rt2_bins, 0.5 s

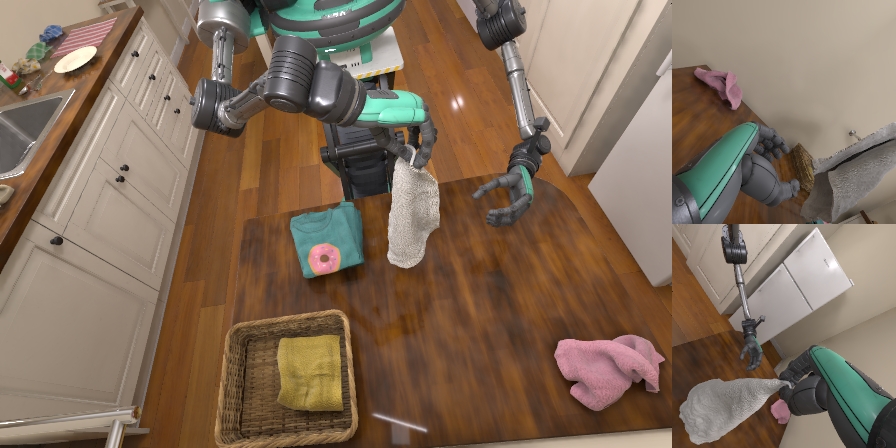R 488 75 1175, 16 19 -97, -33 94 13, 0, tips 12 48 121, 20 54 125, 3 57 126, -13 49 122, -28 51 109. L 437 249 924, 27 -96 5, -96 -27 0, 40, tips 15 -19 125, 21 -74 125, 4 -74 125, -13 -75 122, -28 -76 109. Base. Camera 853 16 1556, -56 -13 -82, 7 98 -20

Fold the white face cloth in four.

0 128 128 128 128 128 128 255 128 128 128 128 128 128 128 128 128 128 128 128 128 128 128 135 111 133 138 131 126 153 128 127 128 128 129 128 128 128 128 129 129 128 128 128 128 128 128 128
